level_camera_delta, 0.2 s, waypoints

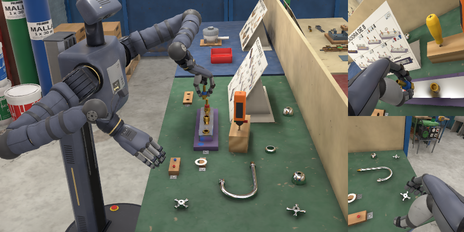R -108 665 1123, 32 86 39, 77 0 -64, 70, tips 15 4 125, 21 89 125, 4 89 125, -13 89 121, -27 90 109. L 88 686 1627, 0 100 1, -95 0 -32, 17, tips 15 -31 124, 24 -62 125, 7 -64 125, -10 -42 56, -22 -42 50. Base. Camera 838, -2 43 90, 100 6 0

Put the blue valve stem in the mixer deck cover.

R500500500500500500501t500500500i500500500m500500500l500501500 L495502443500466500485t500485495i499506498m500509497r500500500l501501501 B500500500
